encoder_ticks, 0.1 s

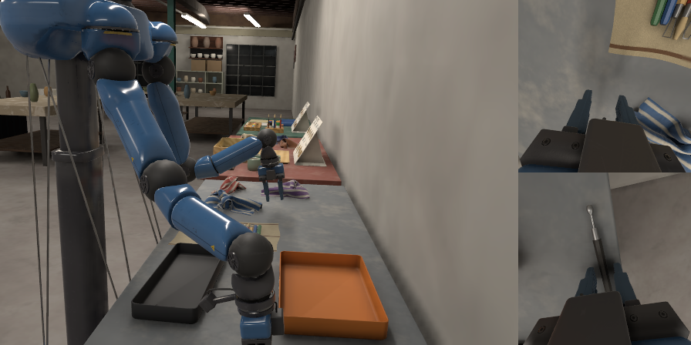R joints 48 44 42 5 -82 -49, 503 -659 818, 12 0 -99, 0 -100 0, 31. L joints 6 9 110 1 -109 -96, 504 259 882, 17 0 -99, -99 0 -17, 42. Torso joints 668. Base. Camera 517 -1359 1342, -4 97 -22, 100 5 4
2597,2553,2523,2109,1119,1495,31,2121,2150,3301,2060,804,957,42,668,0,0,2048

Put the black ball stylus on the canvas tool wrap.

2597,2559,2502,2109,1135,1494,31,2121,2150,3301,2060,804,957,42,668,0,0,2048
